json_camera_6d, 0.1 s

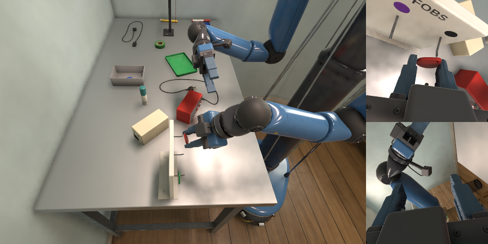R 96 -128 610, 19 91 -38, 6 37 93, 70. L 19 53 582, -62 31 72, -15 -95 29, 31. Base. Camera 615, 4 -62 -79
{"right": {"position": [0.096, -0.128, 0.610], "rotation": [-0.981, 0.194, -0.017, 0.058, 0.372, 0.926], "gripper": 0.070}, "left": {"position": [0.019, 0.053, 0.582], "rotation": [-0.769, -0.070, -0.636, -0.149, -0.947, 0.285], "gripper": 0.031}, "base": [0.000, 0.000, 0.000]}

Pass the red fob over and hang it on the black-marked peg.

{"right": {"position": [0.096, -0.129, 0.610], "rotation": [-0.981, 0.195, -0.017, 0.058, 0.372, 0.926], "gripper": 0.070}, "left": {"position": [0.016, 0.054, 0.582], "rotation": [-0.769, -0.071, -0.636, -0.149, -0.947, 0.286], "gripper": 0.000}, "base": [0.000, 0.000, 0.000]}
